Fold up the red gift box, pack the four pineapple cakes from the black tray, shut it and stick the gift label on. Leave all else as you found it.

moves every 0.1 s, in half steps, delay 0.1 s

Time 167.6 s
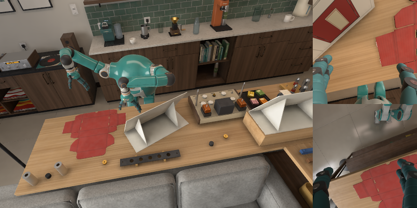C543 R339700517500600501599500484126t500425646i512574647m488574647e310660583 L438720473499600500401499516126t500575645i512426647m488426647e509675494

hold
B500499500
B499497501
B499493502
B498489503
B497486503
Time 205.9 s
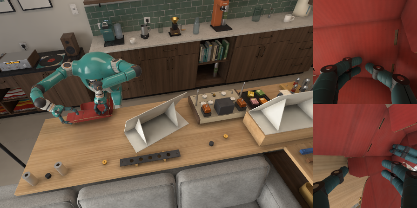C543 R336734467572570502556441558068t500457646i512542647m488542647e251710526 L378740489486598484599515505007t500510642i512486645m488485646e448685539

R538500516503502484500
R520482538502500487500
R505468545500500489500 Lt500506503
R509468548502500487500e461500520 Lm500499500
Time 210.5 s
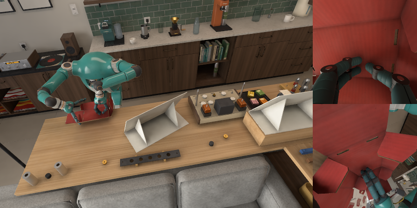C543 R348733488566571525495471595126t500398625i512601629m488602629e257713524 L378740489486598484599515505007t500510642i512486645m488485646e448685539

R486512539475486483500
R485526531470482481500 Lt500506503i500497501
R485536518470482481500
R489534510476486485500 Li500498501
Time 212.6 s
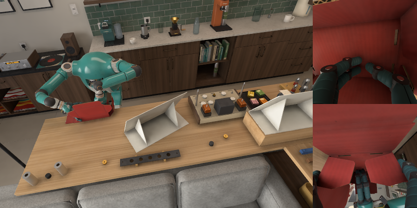C543 R344737490575564516480499598126t500411635i512568647m488578643e248722529 L378740489486598484599515505007t500510642i512486645m488485646e448685539

R502506499t500517509i500480504m500485506 Lm500499500
Rt500515507i500479503
Rt500514506i500478502
Rt500518507i500474500m500490500
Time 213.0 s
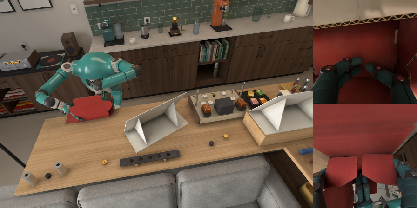C543 R344738490575564516480500598123t500422642i512561650m488562650e247722529 L378740489486598484599515505007t500510642i512486645m488485646e448685539

Rt500519508i500477499m500488499
Rt500511505i500483499m500495498 Lm500501500
Rt500508504i500487500m500500498 Lt500505503
Rt500506503i500490500m500501499
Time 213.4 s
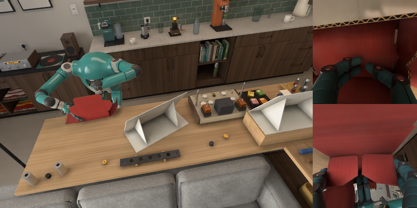C543 R344738489575564514481501598123t500420642i512561648m488561648e247723530 L378740489486598484599515505007t500510642i512486645m488485646e448685539

R502506499t500504502i500493500m500503499 L498498501t500507503i500497501m500499500
R498506501t500503502i500494500 L496472499t500511503i500493501m500494500
Rt500503502i500496501m500498501 L493434498t500514503i500491501m500491501
Rt500502502i500496501 L492402501t500511501i500492501m500491501
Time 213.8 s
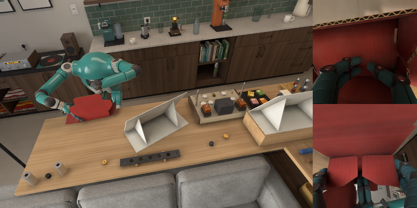C543 R344738489575564515480501598126t500419642i512562647m488564647e247723530 L378738489486598485599515505015t500515645i512483646m488484646e448684539

R498502501t500502501i500497500m500498500 L494390502
Ri500498500m500499500 L499390504503500501500i500497500m500497500
L524406521507498502500e504462522
L560430543511494502500
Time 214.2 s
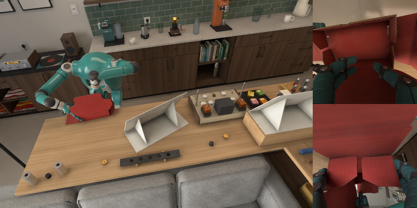C543 R343739489575564515480500598126t500418642i512562646m488564647e247723530 L377713490485598486599516505034t500526646i512476647m488475647e445674541

Rt500502501 L588464550510494505500
Rm500499500 L600492547505496509500
Ri500499500 L605512544503498509500
L603520540501500508500
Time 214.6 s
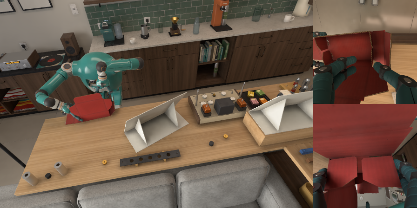C543 R343739489575564516479500598126t500418642i512562646m488564646e247723530 L393707499482598490598519509034t500526646i512475647m488475647e456675551

L573518527500500506500
L532508512
hold
hold
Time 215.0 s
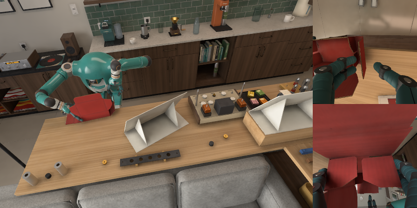C543 R343739489575564515480500598126t500418642i512562646m488565646e247723530 L408709505477597490597524509034t500526646i512475647m488475647e467679564

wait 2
L500500500
hold
L501500502
hold
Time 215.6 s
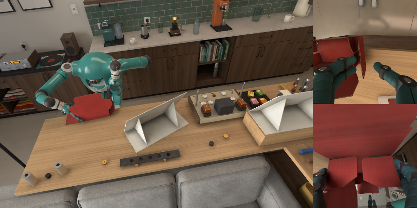C543 R343739489575564516479500598126t500418642i512562646m488565646e247723530 L408709505477597490597524509034t500526646i512475647m488475647e467679564

hold
R496502508500508500500e482494509
R493500517500514500500
R495500515500510500500
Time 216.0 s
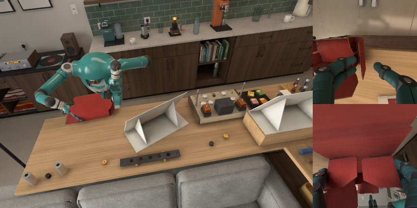C543 R343739490575564513483500599126t500418642i512562646m488565646e245722530 L408709505477597490597524509034t500526646i512475647m488475647e467679564

hold
hold
hold
hold
L523522505498502507500
